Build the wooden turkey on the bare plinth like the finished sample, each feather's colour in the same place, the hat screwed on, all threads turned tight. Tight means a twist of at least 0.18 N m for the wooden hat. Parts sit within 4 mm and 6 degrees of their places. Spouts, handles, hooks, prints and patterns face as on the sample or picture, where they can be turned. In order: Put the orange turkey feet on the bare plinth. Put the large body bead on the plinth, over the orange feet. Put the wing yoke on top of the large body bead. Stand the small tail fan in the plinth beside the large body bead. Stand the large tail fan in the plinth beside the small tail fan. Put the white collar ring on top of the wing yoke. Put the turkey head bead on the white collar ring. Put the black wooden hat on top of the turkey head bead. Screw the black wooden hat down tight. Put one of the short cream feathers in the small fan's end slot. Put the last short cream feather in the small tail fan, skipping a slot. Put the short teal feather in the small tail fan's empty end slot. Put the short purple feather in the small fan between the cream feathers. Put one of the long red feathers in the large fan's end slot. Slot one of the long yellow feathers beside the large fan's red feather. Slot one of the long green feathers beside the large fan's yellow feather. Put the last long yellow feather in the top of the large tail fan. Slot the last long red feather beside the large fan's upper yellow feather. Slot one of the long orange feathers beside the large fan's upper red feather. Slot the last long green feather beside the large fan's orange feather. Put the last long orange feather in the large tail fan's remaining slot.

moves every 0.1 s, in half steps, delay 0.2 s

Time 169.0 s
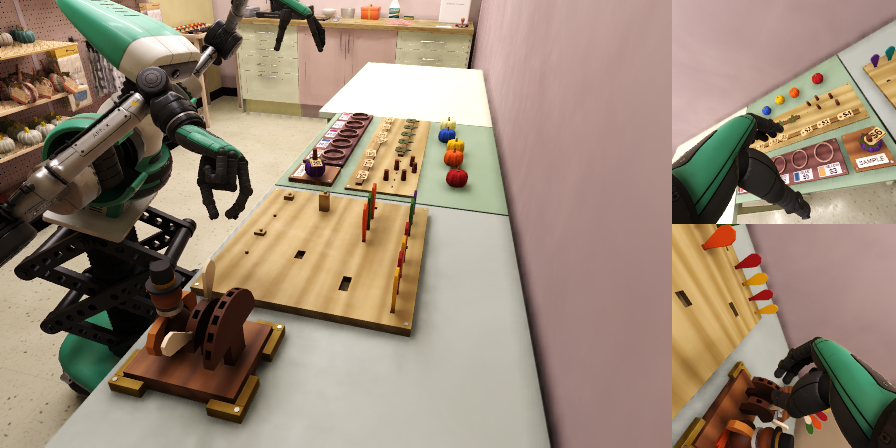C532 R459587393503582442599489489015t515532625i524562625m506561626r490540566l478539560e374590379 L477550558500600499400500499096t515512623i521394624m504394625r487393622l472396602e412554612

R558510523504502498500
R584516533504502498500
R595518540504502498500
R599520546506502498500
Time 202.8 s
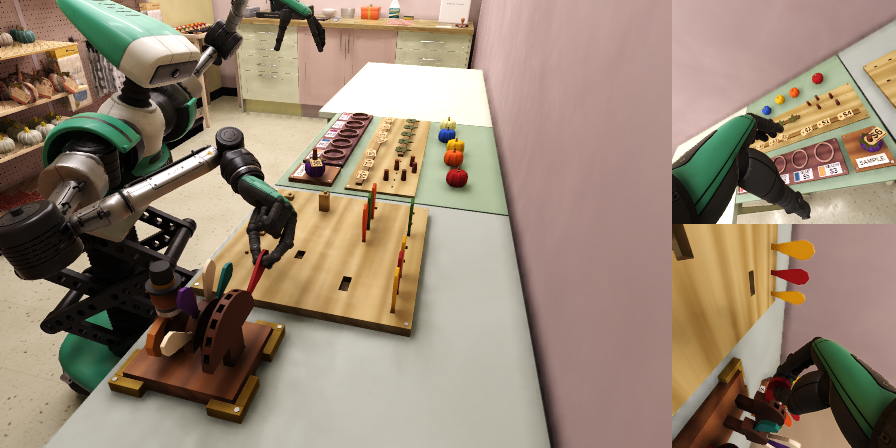C532 R475604386486554417599501484001t515538624i523554626m506554625r490543556l478542551e391592381 L477550558500600499400500499096t515512623i521394624m504394625r487393622l472396602e412554612

Rt500498500i499502500m500502500
Rt500498500i500503500m500502500
R500498500t500495500i500507500m500506500r500499501l500499501
R500496504t500496500m500506500r500499502l500500503
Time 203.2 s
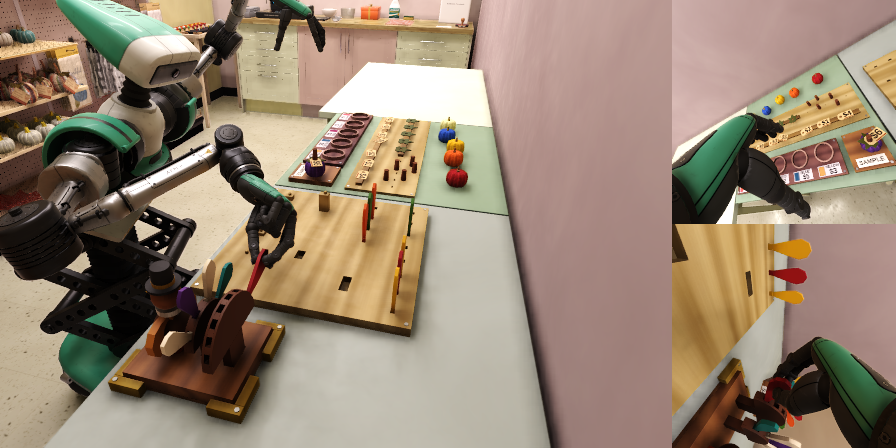C532 R475604386486556418599500483005t515535624i523555626m506555625r490543556l478542551e391592381 L477550558500600499400500499096t515512623i521394624m504394625r487393622l472396602e412554612

R501494508t500498500r500498506l500498505
R504490520i501501500r500499504l500499503
R511486533r500499507l501497504
R527484540506502498500r500499505l501499503
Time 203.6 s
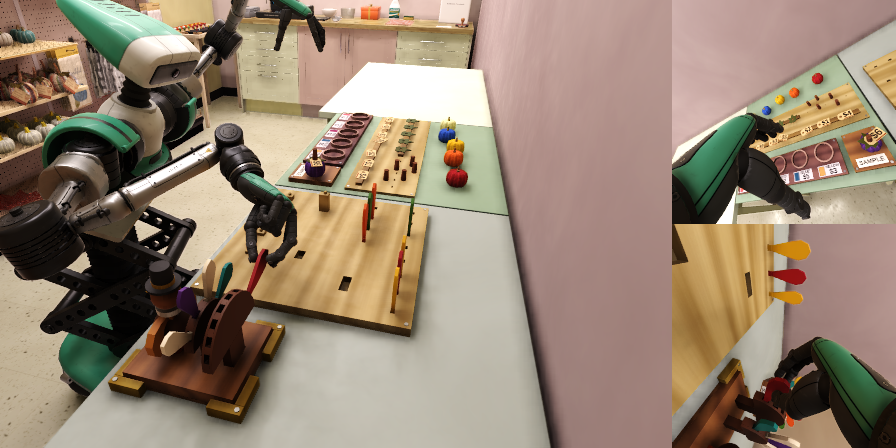C532 R475603386486556418599500483015t514531624i523562626m506561625r490542559l478541554e392592381 L477550558500600499400500499096t515512623i521394624m504394625r487393622l472396602e412554612

R547484540512502497500t501499500i500501500m500501500l501499503
R574488532521502494500e570492528
R594492526527502492500l500500501
R602492524531502490500
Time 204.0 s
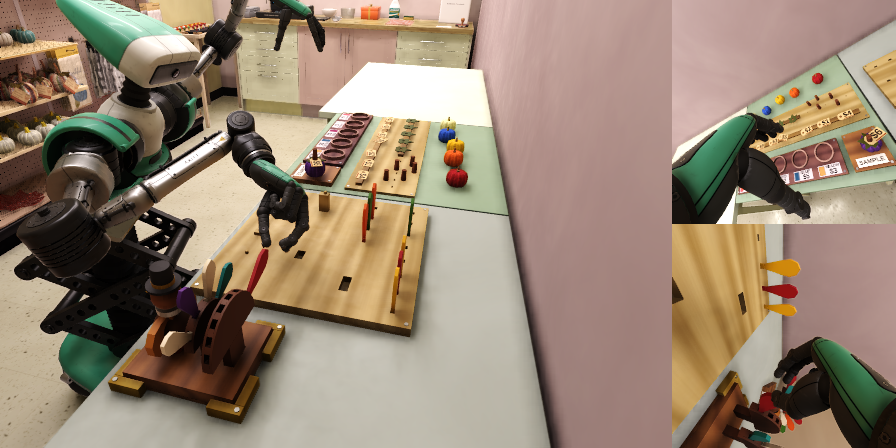C532 R481600394486560421598500482016t515531624i524562626m506562625r490540565l479539558e402593384 L477550558500600499400500499096t515512623i521394624m504394625r487393622l472396602e412554612

R606494525533502491500
R607494523533502491500
R607494521533502491500
R607494521533504489500
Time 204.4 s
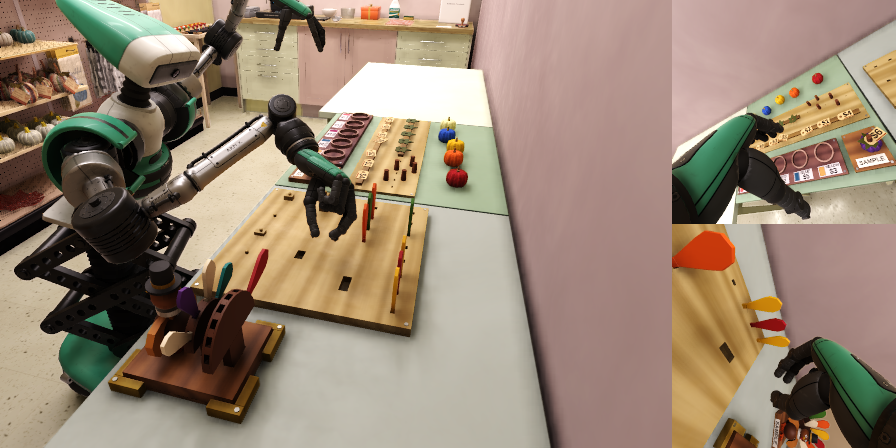C532 R502600400488576436598499479017t515530624i524563626m506563625r490540566l478539559e419592393 L477550558500600499400500499096t515512623i521394624m504394625r487393622l472396602e412554612

R605496520531504488500e559482563
R589500517525502490500
R569504512521500492500
R540508507513500493500
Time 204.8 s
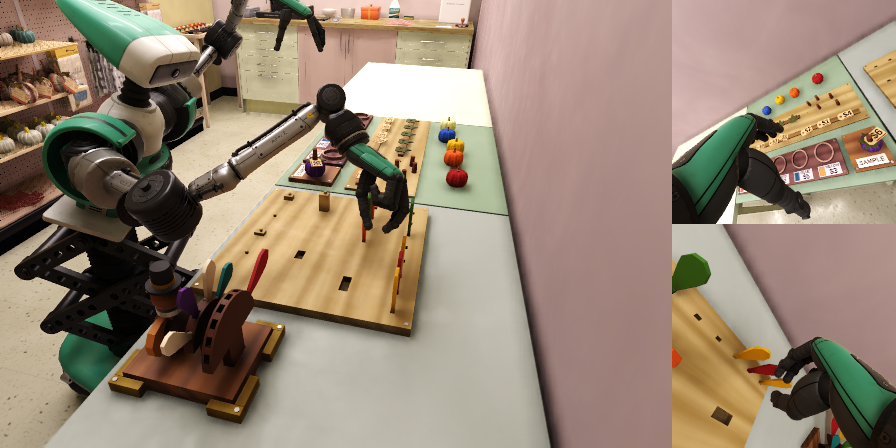C532 R525600406490590457597499476017t515530624i524563626m506563625r490540566l478539559e433589406 L477550558500600499400500499096t515512623i521394624m504394625r487393622l472396602e412554612

R516514501
hold
hold
hold
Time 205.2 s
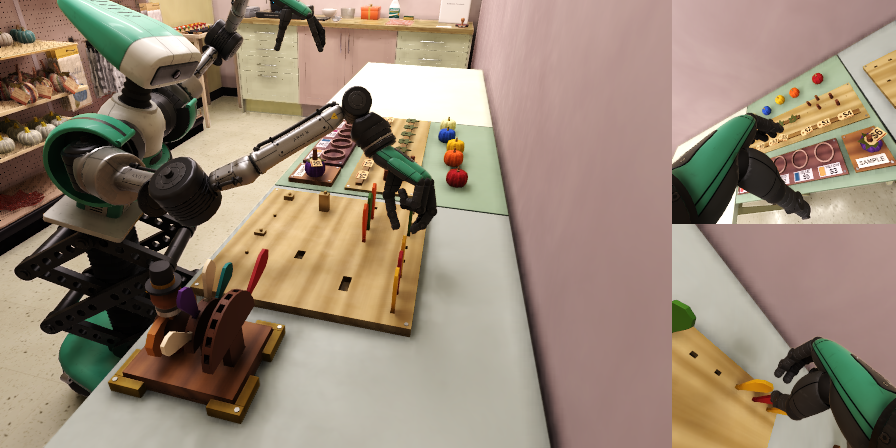C532 R535602408493594466597498475017t515530624i524563626m506563625r490540566l478539559e438588413 L477550558500600499400500499096t515512623i521394624m504394625r487393622l472396602e412554612

hold
R498512498
R498528498
R500536500
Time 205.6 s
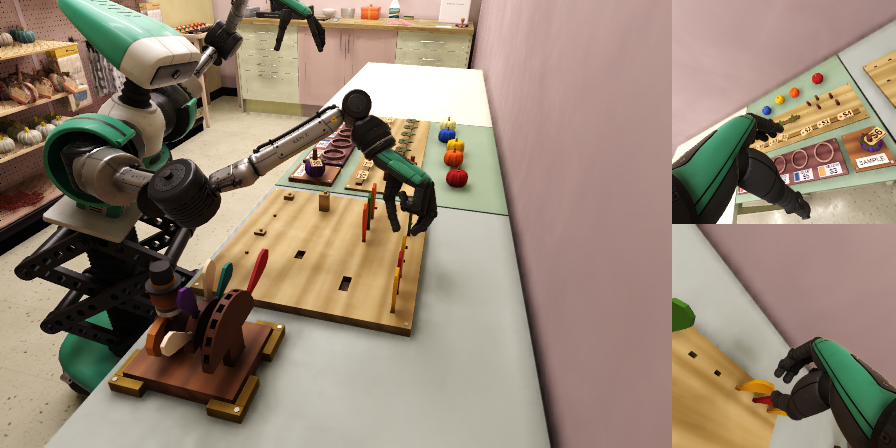C532 R535602408494594466597497475017t515530624i524563626m506563625r490540566l478539559e438589412 L477550558500600499400500499096t515512623i521394624m504394625r487393622l472396602e412554612

R500536500t500503500i500496500m500497500
R500526500t500505500i500494500m500495500
R498514500i500494500m500495500
Rt500504500i500493500m500495500
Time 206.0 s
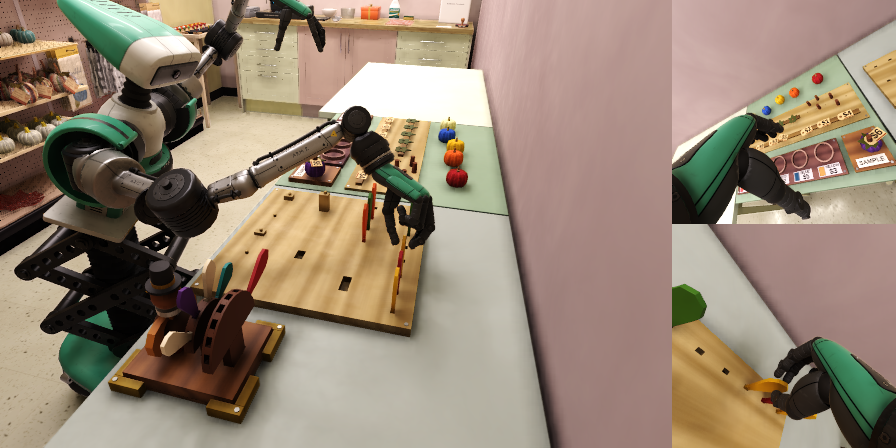C532 R535610408494594466597497475015t515532624i524561626m506561625r490540566l478539559e437592411 L477550558500600499400500499096t515512623i521394624m504394625r487393622l472396602e412555612

Rt500504500i500494500m500495500
R500500500t500504500i500494499m500495500
Rt499500500i500497499m500494500
Rt500507497i499496498m500498498
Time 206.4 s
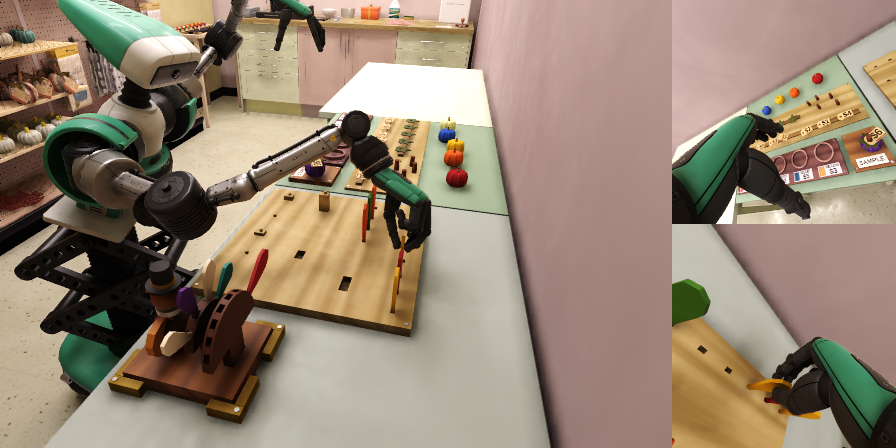C532 R534611408494594466597497475004t515536625i524554626m506555626r490540566l478539559e436593410 L477550558500600499400500499096t515512623i521394624m504394625r487393622l472396602e412554612

R500500500t501514495i498494498m500496497r500500497l501501498
R500494500t502519493i498492497m500495496
R498482500t502517494r500500497l501501497
R496470500500498500500i497491496m499493496r500500497
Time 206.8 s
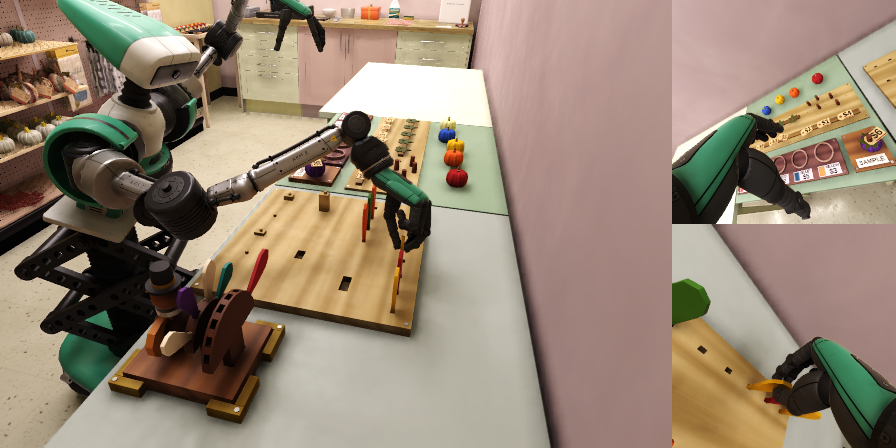C532 R535611408494594466597497475002t515537624i524553626m506554625r490540564l479539558e436593410 L477550558500600499400500499096t515512623i521394624m504394625r487393622l472396602e412554612

R488460497496498500500r500500497l500500498
R467458489488500503500i497491497r500500497l500500498
R443464479477500506500
R424470472471500508500r500501497l500501498e460494453
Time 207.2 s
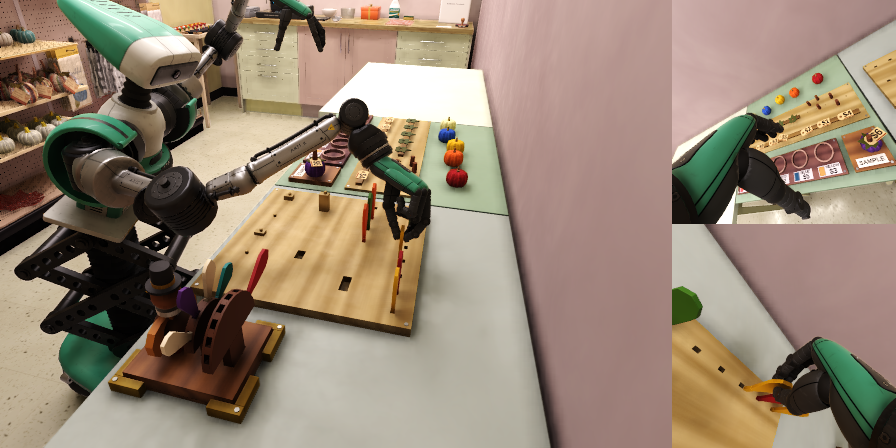C532 R533605407494593464597497476001t515537624i523553625m506554625r490540561l479540555e436591410 L477550558500600499400500499096t515512623i521394624m504394625r487393622l472396602e412554612

R412474469467500509500e452494448
R408476467465500509500e450496450
R408478467463500511500t503517494r499501498l500501498e450502454
R408478467463500511500e447498458
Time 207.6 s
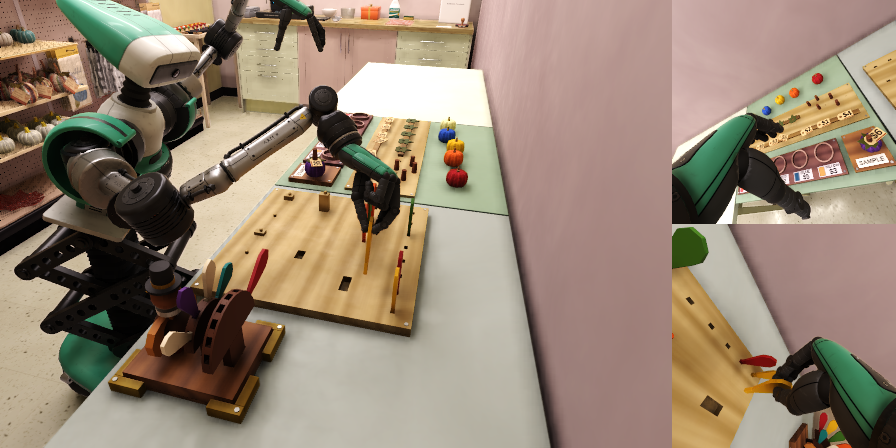C532 R516598401490583444597496477001t515537624i523552626m506554625r490541558l479541553e429590401 L477550558500600499400500499096t515512623i521394624m504394625r487393622l472396602e412554612

R408478467463502511500e443496459
R406476466465502511500r500502499
R406480466465500511500
R410482473465500509500
